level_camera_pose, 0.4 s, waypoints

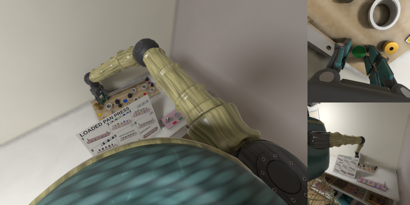R -408 820 614, 0 100 0, -53 0 -85, 44. Base. Head -20 54. Camera 849, 0 81 58, 100 0 0
R398705403500600500447500415044 B500500500 E500500

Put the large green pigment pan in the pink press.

R398706404500600500447500415044
